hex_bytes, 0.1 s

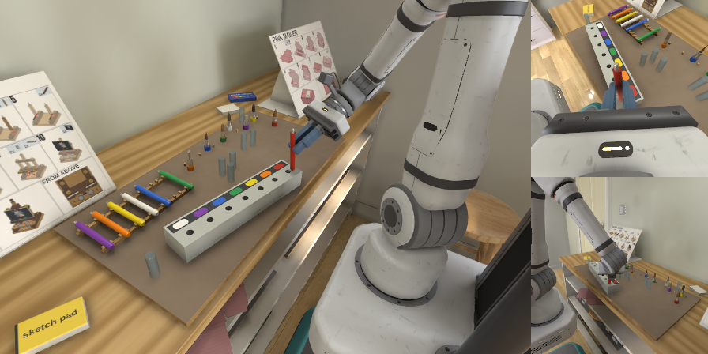R 90 375 637, -71 60 -38, -47 0 88, 11. Base. Camera 502, 3 59 81, 100 -5 0

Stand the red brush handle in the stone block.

7E97FF811800800800EAB800800800
